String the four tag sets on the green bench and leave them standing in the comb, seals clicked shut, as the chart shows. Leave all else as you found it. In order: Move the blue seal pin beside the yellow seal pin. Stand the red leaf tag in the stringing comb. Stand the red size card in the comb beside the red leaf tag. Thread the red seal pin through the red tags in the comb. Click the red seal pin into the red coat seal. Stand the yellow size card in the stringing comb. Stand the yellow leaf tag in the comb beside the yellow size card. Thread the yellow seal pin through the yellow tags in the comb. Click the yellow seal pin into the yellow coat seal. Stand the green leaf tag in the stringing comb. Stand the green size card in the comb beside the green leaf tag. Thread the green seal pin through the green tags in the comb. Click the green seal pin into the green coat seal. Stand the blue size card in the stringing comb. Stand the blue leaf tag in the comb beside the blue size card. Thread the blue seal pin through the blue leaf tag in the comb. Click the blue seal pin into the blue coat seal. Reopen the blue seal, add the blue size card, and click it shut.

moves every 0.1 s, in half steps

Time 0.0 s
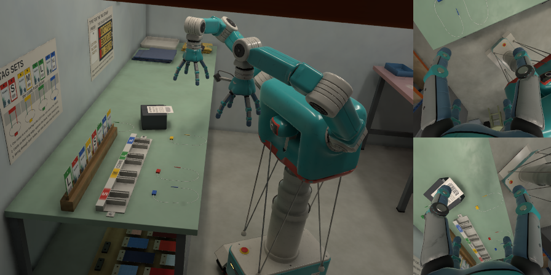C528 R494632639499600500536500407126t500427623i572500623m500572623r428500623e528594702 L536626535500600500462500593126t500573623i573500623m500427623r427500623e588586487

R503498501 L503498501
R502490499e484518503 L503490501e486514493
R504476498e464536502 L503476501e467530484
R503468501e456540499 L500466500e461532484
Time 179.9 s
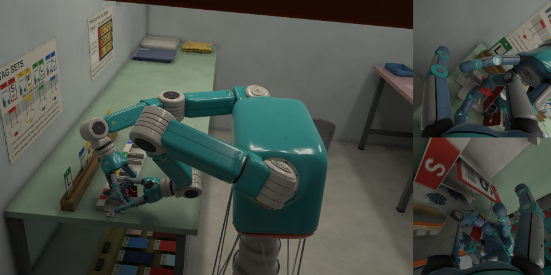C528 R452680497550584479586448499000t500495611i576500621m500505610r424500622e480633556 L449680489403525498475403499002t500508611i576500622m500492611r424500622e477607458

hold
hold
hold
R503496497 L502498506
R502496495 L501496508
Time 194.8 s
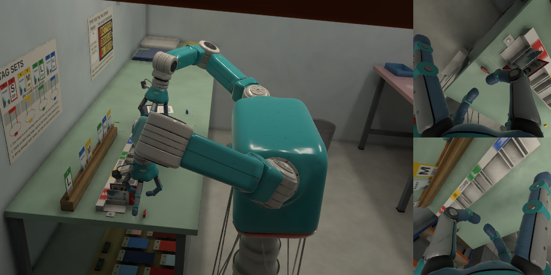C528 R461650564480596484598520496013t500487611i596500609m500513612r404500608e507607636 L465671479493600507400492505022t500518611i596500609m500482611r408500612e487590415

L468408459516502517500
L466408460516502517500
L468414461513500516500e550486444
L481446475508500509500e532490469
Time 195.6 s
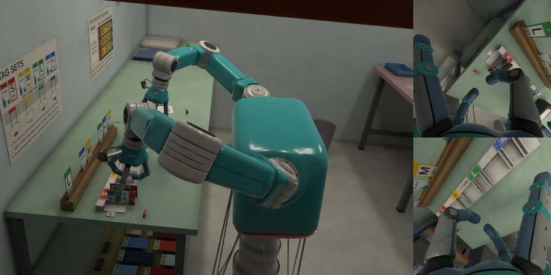C528 R461650564480597484598520496013t500487611i596500609m500513612r404500608e507607636 L457652471481596518402480504022t500518611i596500609m500482611r408500612e500586399

Rt500493505i497500502m500507505r503500503
Rt500479512i490500508m500525513r511500508
Rt500458514i482500512m500545514r519500513
Rt500451507i481500510m500547507r520500512
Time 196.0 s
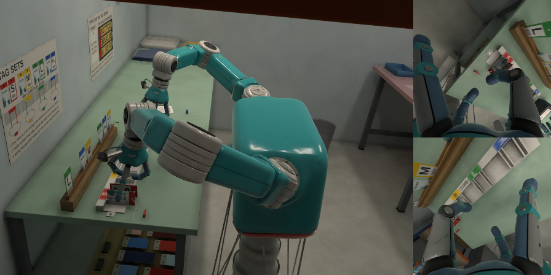C528 R461650564479596484598520496072t500458626i582500619m500543626r416500617e507607636 L457652471481596518402480504022t500518611i596500609m500482611r408500612e500586399

Ri487500506m500538499r515500508
Rt500478497m500522496
Rt500491498
hold
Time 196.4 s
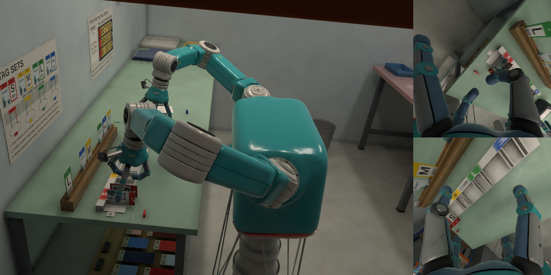C528 R461650564479596484598520496126t500428624i573500623m500572623r427500623e507607636 L457652471481596518402480504022t500518611i596500609m500482611r408500612e500586399

R500498500500502500500t500504499i495500500m500496499r505500500
R495498498498508496500t500512500i487500500m500488500r512500500
R488500497496516491500t500512500m500488500r512500500
R479502496495524487500t500510500i489500500m500489500r511500500
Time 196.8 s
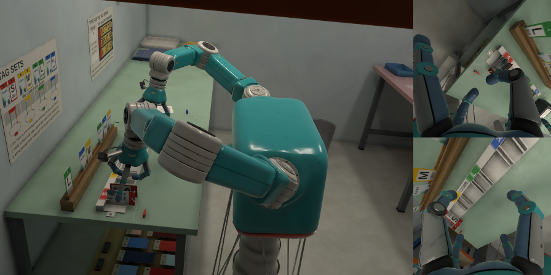C528 R460651564482597483598517490111t500438624i562500623m500562623r437500624e505607635 L457652471481596518402480504022t500518611i596500609m500482611r408500612e500586399

R474502496493530483500t500506500i489500500m500489500r511500500
R474502496492534482500t500505500i488500500m500488500r511500500
R474504496492534482500t500505500i488500500m500489500r511500500
R474504496493532483500t500506500i488500500m500489500r511500500
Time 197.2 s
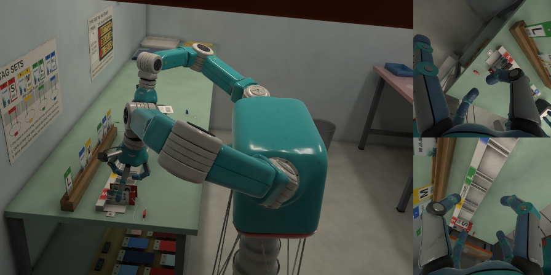C528 R453652563492598480593500462089t500446624i548500623m500548623r451500623e501609631 L457652471481596518402480504022t500518611i596500609m500482611r408500612e500586399

R472502496493532483500t500507500i488500500m500488500r511500500
R474502496492532482500t500508500i488500500m500488500r512500500
R474504496492532482500t500509500i488500500m500488500r512500500
R474504494493532483500t500509500i488500500m500488500r512500500
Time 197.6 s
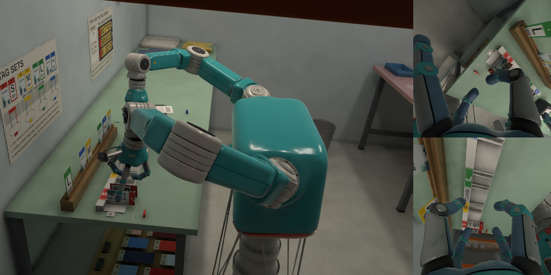C528 R447653562501597475580485442066t500456624i534500623m500535623r464500624e497611627 L457652471481596518402480504022t500518611i596500609m500482611r408500612e500586399

R474502494493532483500t500511500i488500500m500487500r513500500
R474502496492532482500t500512500i489500500m500489500r512500500
R474502496492534482500t500513500i494500500m500494500r506500500
R474504496493534483500t500514500i496500500m500496500r505500500
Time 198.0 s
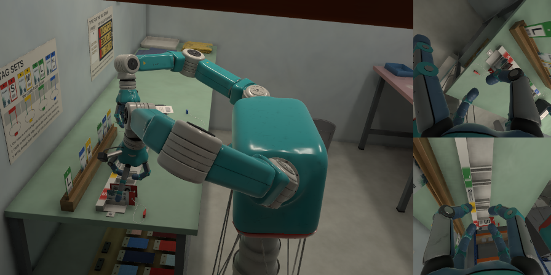C528 R442654560507595469562472427042t500468624i524500623m500524624r475500624e493613623 L457652471481596518402480504022t500518611i596500609m500482611r408500612e500586399

R474504496493532483500t500505499i493500498m500493498r508500498
R474504496492532482500t500512494i481500491m500480491r520500491
R474502496492532482500t500505498i495500498m500495498r505500498
R474502496493532483500t500510497i491500496m500491496r509500496
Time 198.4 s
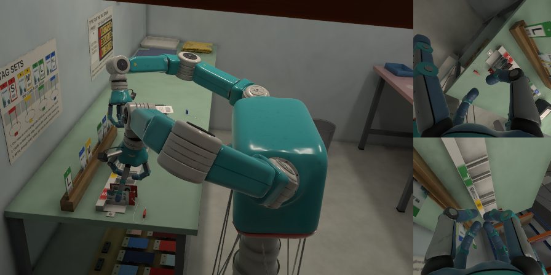C528 R435655559512592461538460416017t500481620i512500619m500511619r488500619e490615619 L457652471481596518402480504022t500518611i596500609m500482611r408500612e500586399

R474502496493532483500t500496502i507500503m500508503r492500503
R474502496493534483500t500497503i509500504m500509504r491500504
R476504495493534483500
R474504496492532482500t500499501
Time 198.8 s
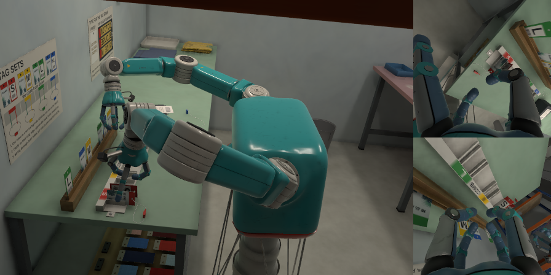C528 R429656558513587452506451413028t500479623i520500623m500520623r480500623e487617615 L457652471481596518402480504022t500518611i596500609m500482611r408500612e500586399

R474504496492532482500
R474504496493532483500r499500500
R474502496493532483500
R476502495490532482500
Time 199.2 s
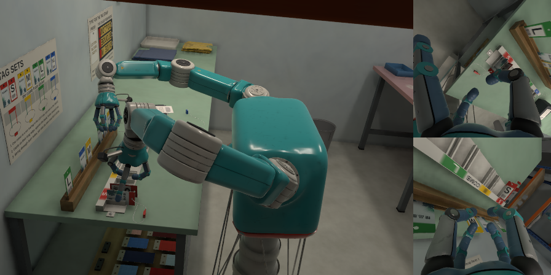C528 R423658557512582444478447418029t500479623i521500623m500521623r478500623e484620611 L457652471481596518402480504022t500518611i596500609m500482611r408500612e500586399

R476504495493532483500
R475502498493534483500
R474502496492534482500
R476504495492532482500
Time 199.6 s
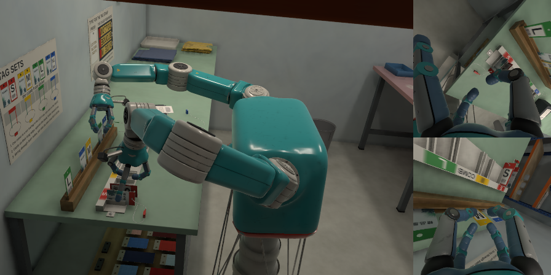C528 R416659555508576436451447431029t500479623i521500623m500521623r478500623e482623608 L457652471481596518402480504022t500518611i596500609m500482611r408500612e500586399

R476504495493532483500
R474502496493532483500
R476502495493532483500
R481502495495526487500
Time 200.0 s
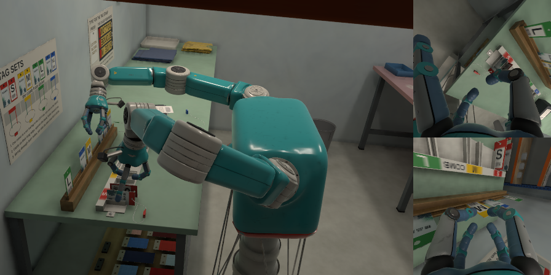C528 R411660554502572431429452448029t500479623i521500623m500521623r478500623e481625604 L457652471481596518402480504022t500518611i596500609m500482611r408500612e500586399

R488500498496518491500
R495498498498510494500
hold
hold
hold
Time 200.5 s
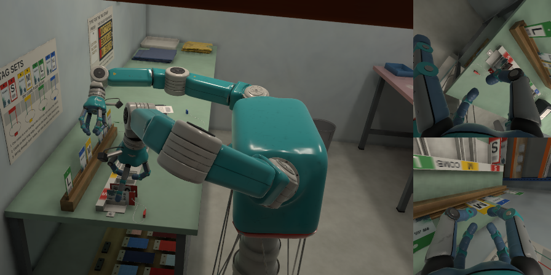C528 R409660554501571429425454453029t500479623i521500623m500521623r478500623e481626603 L457652471481596518402480504022t500518611i596500609m500482611r408500612e500586399

R501508487498502501500
R497520473496504502500
R499522472
R501518478
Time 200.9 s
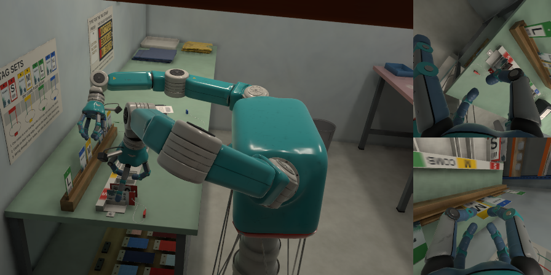C528 R409664550499570428424453455029t500479623i521500623m500521623r478500623e480628603 L457652471481596518402480504022t500518611i596500609m500482611r408500612e500586399

R501514482
R500510485t500504500i496500500m500495500r505500500
R501506491i495500500
Rt500504500i495500500m500494500r505500500
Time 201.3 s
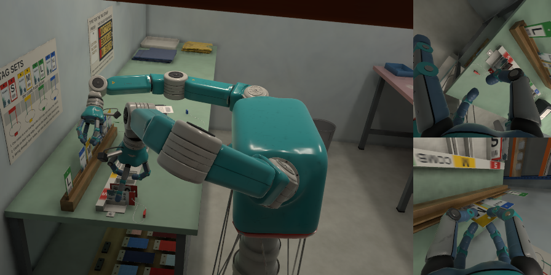C528 R408667547499570428424453455026t500480623i520500623m500520623r480500623e480630601 L457652471481596518402480504022t500518611i596500609m500482611r408500612e500586399

Rt500504500i495500500m500494500r506500500
R503496501t500504500i495500500m500494500r506500500
Rt500504501i494500500m500494500r506500500
Rt500504500i494500499m500494499r506500499
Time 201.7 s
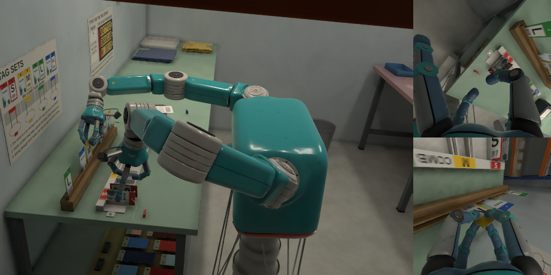C528 R408667546499570428424453455013t500486623i514500624m500512624r487500624e480630601 L457652471481596518402480504022t500518611i596500609m500482611r408500612e500586399

Rt500505500i494500500m500494500r506500500
Rt500506500i494500500m500494500r506500500
Rt500505500i495500500m500494500r505500500
Rt500505500i500500499m500499499
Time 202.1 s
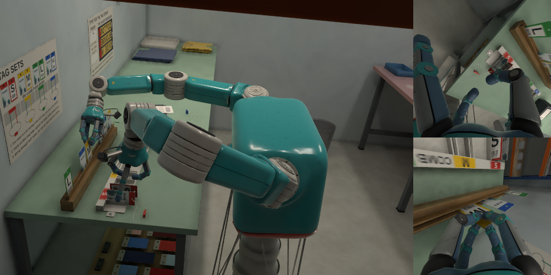C528 R408667546499570428424453455004t500491624i509500624m500508625r491500624e480630601 L457652471481596518402480504022t500518611i596500609m500482611r408500612e500586399

Rt500504497i492500495m500491495r508500495
Rt500508494i486500491m500485490r514500491
Rt500511492i481500489m500480487r519500488
R502494499i483500490r517500489
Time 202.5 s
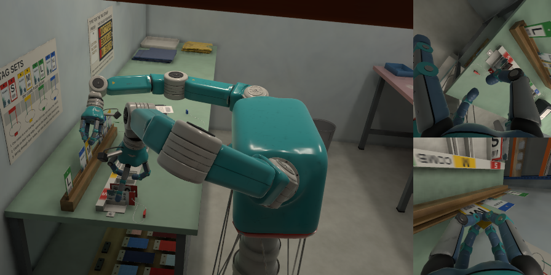C528 R408667547499570428424453455001t500492623i507500623m500507624r493500623e480630601 L457652471481596518402480504022t500518611i596500609m500482611r408500612e500586399

R500482500t500510494i484500491m500482489
R502468499501500502500
R510456498505494507500
R521452498512486512500
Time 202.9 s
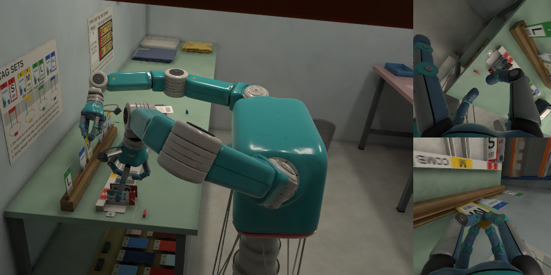C528 R409661546499571429426452453000t500493622i507500623m500507623r493500623e480626602 L457652471481596518402480504022t500518611i596500609m500482611r408500612e500586399

R541466494525474522500
R559484490536462533500
R567502489540458539500
R566512487541456541500
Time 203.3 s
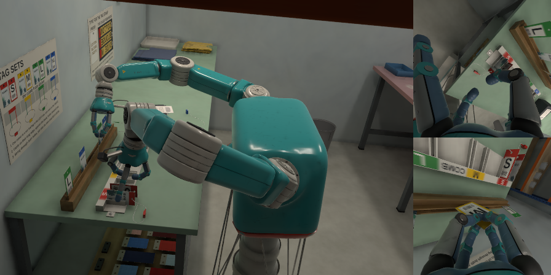C528 R420658545496585448453452426000t500493622i507500623m500507623r493500623e485616610 L457652471481596518402480504022t500518611i596500609m500482611r408500612e500586399

R564520488543456540500
R564524488543456540500
R564526486543456540500
R562526487546458541500
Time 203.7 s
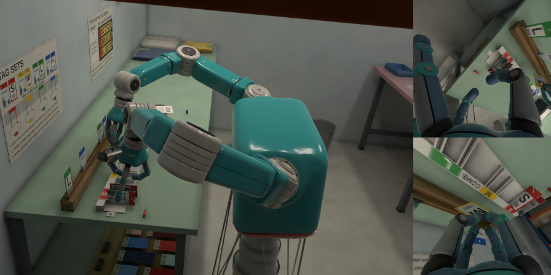C528 R434665543479594475494473404000t500493622i507500623m500507623r493500623e489607613 L457652471481596518402480504022t500518611i596500609m500482611r408500612e500586399

R562524487546458541500
R564524488543456540500
R566524487543456540500
R564524488543458540500e491474454
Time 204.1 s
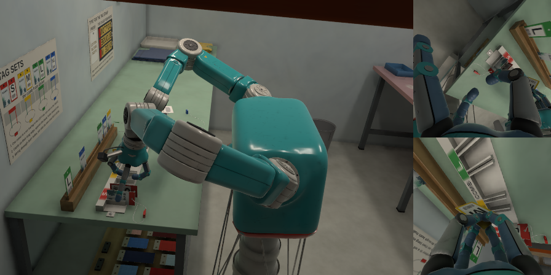C528 R447671541454589495529510405000t500493622i507500623m500507623r493500623e489600609 L457652471481596518402480504022t500518611i596500609m500482611r408500612e500586399

R561526490542460539500e482496451
R556528489539462536500e470534460
R542524491531470526500e469554474
R526516495520480517500e479544485
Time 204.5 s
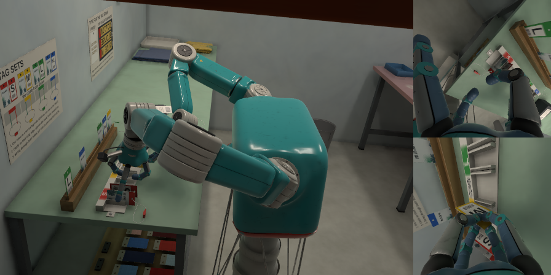C528 R457677539434575503545542421000t500493622i507500623m500507623r493500623e484605601 L457652471481596518402480504022t500518611i596500609m500482611r408500612e500586399

R514506496e490524491
R506500498502498504500
hold
hold
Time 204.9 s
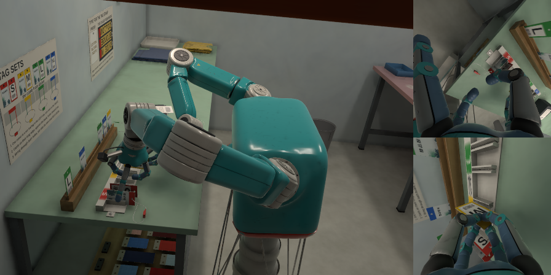C528 R459678538429571503547550427000t500493622i507500623m500507623r493500623e483608599 L457652471481596518402480504022t500518611i596500609m500482611r408500612e500586399

R504504500497496497500
R506510500496492495500e500522526
R504514500497494497500e498530520
R504518498497498499500i485501491r517501489e495534509
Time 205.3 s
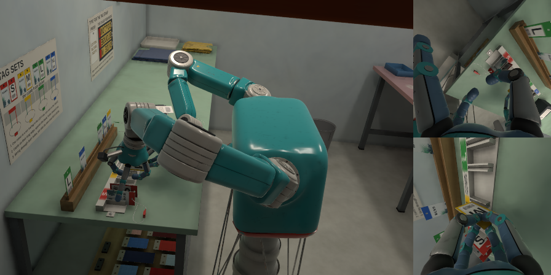C528 R460681538431572499551547428000t500493622i507500623m500507623r493500623e483611603 L457652471481596518402480504022t500518611i596500609m500482611r408500612e500586399

R504518498e494532507
R503516501e495532504
R503514501t500509495i485501491r517501489e495530504
R502512499i485501491r517501489e497526503
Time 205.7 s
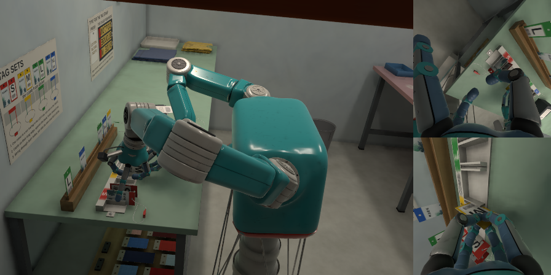C528 R460685538431572498551547428000t500493622i507500623m500507623r494500623e482618604 L457652471481596518402480504022t500518611i596500609m500482611r408500612e500586399

Ri485501491r517501489e499520503
Ri485501491r517501489
Ri485501491r517501489
Ri485501491r517501489
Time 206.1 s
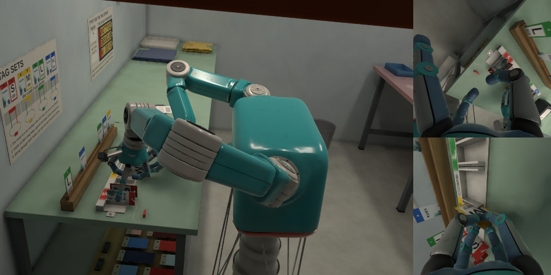C528 R460686538431572498551547428000t500493622i507500623m500507623r494500623e481621604 L457652471481596518402480504022t500518611i596500609m500482611r408500612e500585399

Rt500507496i488501494m500486492r513501492
Rt500502499i496500498m500495498r505500498
Rt500499500i501500500m500501500r499500500
Rt500498500i502500500m500502500r498500500
Rt500497499i503500499m500503499r497500499
Rt500496499i504500499m500504499r496500499
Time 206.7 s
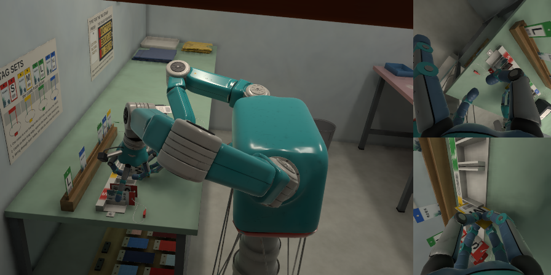C528 R460686538431572498551547428005t500490623i509500623m500509624r491500624e481621604 L457652471481596518402480504022t500518611i596500609m500482611r408500612e500585399

Rt500490500i511500500m500512499r489500499
Rt500492501i509500500m500510500r490500500
Rt500495501m500507500r493500501
hold
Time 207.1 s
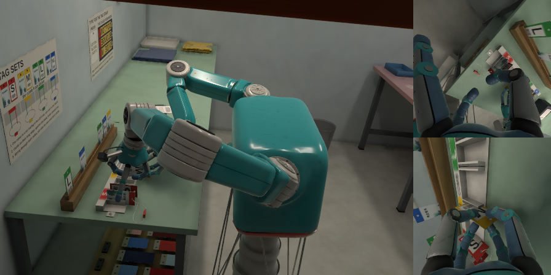C528 R460686538431572498551547428022t500482623i517500623m500518623r483500623e481621604 L457652471481596518402480504022t500518611i596500609m500482611r408500612e500585399

R502496499
R504484500i500500501e501502508
R506470500t500497500i503500501m500503500r497500500e504508514
R498456505500510500500
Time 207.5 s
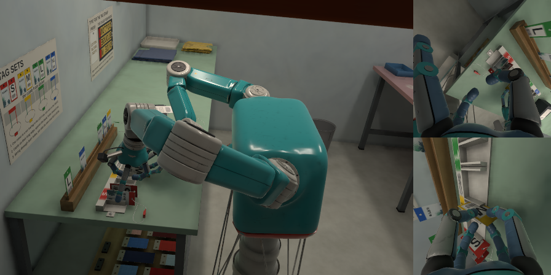C528 R461683538431572498551547428025t500481623i519500623m500519623r481500624e482622606 L457652471481597518402480504022t500518611i596500609m500482611r408500612e500586399

R487446514499520498500
R464448537501538497500m500501500
R441452562502554499500
R432460576504562498500e508476509
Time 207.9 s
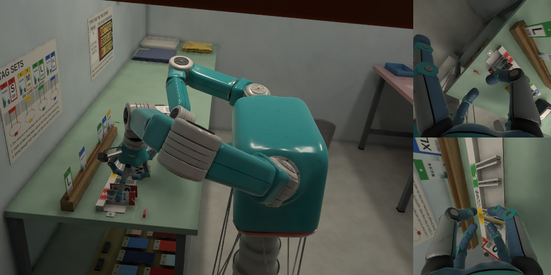C528 R453672547434573517530546417030t500478623i522500624m500522623r478500624e483616608 L457652471481596518402480504022t500518611i596500609m500482611r408500612e500585399

R429464580504564500500
R428462581504564500500
R428460582504564500500
R428456582504566500500
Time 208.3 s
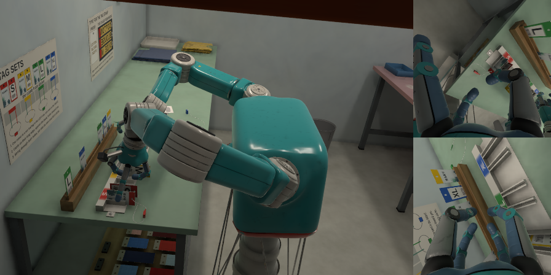C528 R439665563448573545493548413030t500478623i522500624m500522623r478500624e484613608 L457652471481596518402480504022t500518611i596500609m500482611r408500612e500586399

R429454580502564499500
R432460576502560499500e491490469
R434468576504558500500e488484451
R442480564504550500500e486496445
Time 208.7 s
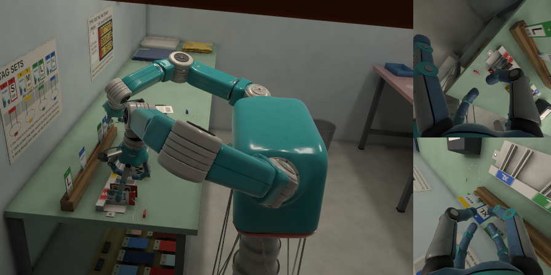C528 R422656583480573566450550430030t500478623i522500624m500522623r478500624e482611600 L457652471481596518402480504022t500518611i596500609m500482611r408500612e500586399

R454492550503540501500
R462502544503534501500
R468506542504530498500
R477516533504524498500
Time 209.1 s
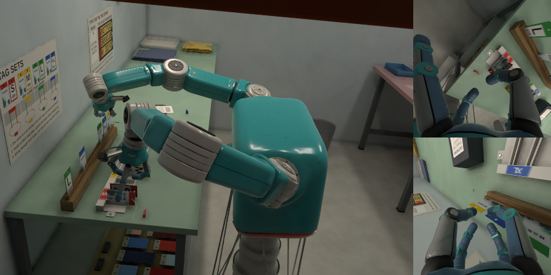C528 R413657593501572570433552447030t500478623i522500624m500522623r478500624e478616588 L457652471481596518402480504022t500518611i596500609m500482611r408500612e500586399

R488524523504516498500
R497516512502508499500
hold
R500496500501500502500
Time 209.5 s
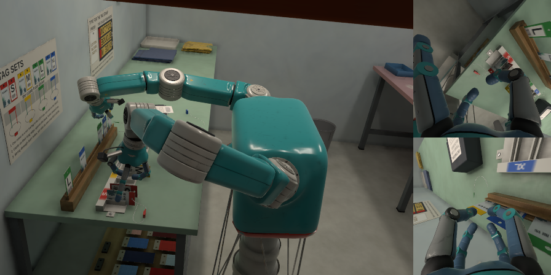C528 R411661597507571570430554453030t500478623i522500624m500522623r478500624e477622581 L457652471481596518402480504022t500518611i596500609m500482611r408500612e500586399

hold
hold
R501510513502500504500
R500522526502502506500
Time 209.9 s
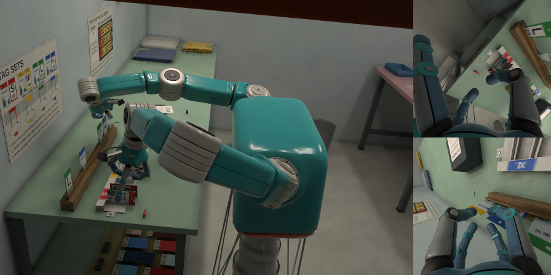C528 R411661597506570571429553453030t500478623i522500624m500522623r478500624e477622582 L457652471481596518402480504022t500518611i596500609m500482611r408500612e500586399

R499524529502502506500
R500520522
R503514518
R503512516t500504500i495500500m500496500r505500500
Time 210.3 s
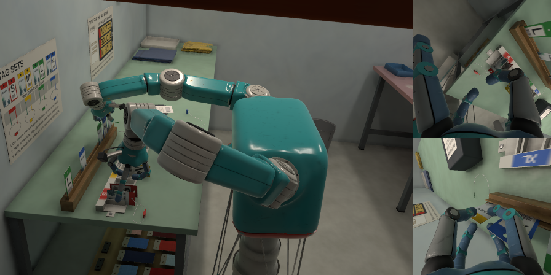C528 R411667603505570571427552455030t500478623i522500624m500522623r478500624e477624587 L457652471481596518402480504022t500518611i596500609m500482611r408500612e500586399

R502506510t500505500i494500500m500495500r506500500
Rt500505500i494500499r506500499
R502496499t500505500i494500499m500495500r506500499
Rt500505500i494500500m500495500r506500500
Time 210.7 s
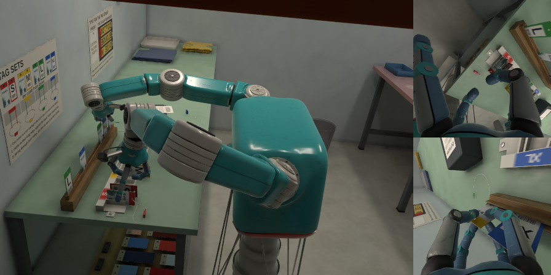C528 R411668604505570571427552454019t500484623i516500623m500517623r484500623e477625588 L457652471481596518402480504022t500518611i596500609m500482611r408500612e500586399

Rt500505500i495500500m500495500r505500500
Rt500505500i495500500m500495500r505500500
Rt500505500i494500500m500495500r506500500
Rt500505500i494500500m500495500r505500500
